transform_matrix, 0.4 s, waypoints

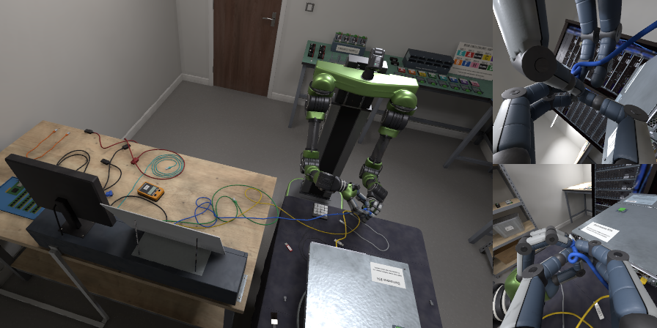R 679 96 1066, 57 77 -29, 79 -61 -8, 4, tips 0 -8 145, 12 9 145, -12 16 147. L 696 116 1073, 82 -18 54, 47 -35 -82, 7, tips 0 12 128, 12 -12 130, -12 -11 129. Base. Camera 1595 -337 2107, -70 -12 -70, -25 96 8
right matrix: 0.237 0.788 0.568 0.679 0.187 -0.610 0.770 0.096 0.953 -0.076 -0.292 1.066; gripper: 0.004; thumb: 0.000 -0.008 0.145; index: 0.012 0.009 0.145; middle: -0.012 0.016 0.147
left matrix: -0.339 0.465 0.818 0.696 -0.920 -0.345 -0.185 0.116 0.196 -0.815 0.545 1.073; gripper: 0.007; thumb: 0.000 0.012 0.128; index: 0.012 -0.012 0.130; middle: -0.012 -0.011 0.129
base: 0.000 0.000 0.000

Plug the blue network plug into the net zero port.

right matrix: 0.237 0.789 0.566 0.679 0.188 -0.609 0.770 0.095 0.953 -0.076 -0.293 1.065; gripper: 0.000; thumb: 0.000 0.005 0.139; index: 0.012 -0.007 0.138; middle: -0.012 0.017 0.147
left matrix: -0.340 0.465 0.817 0.696 -0.920 -0.346 -0.186 0.117 0.196 -0.815 0.545 1.072; gripper: 0.011; thumb: 0.000 0.015 0.129; index: 0.012 -0.015 0.130; middle: -0.012 -0.014 0.130
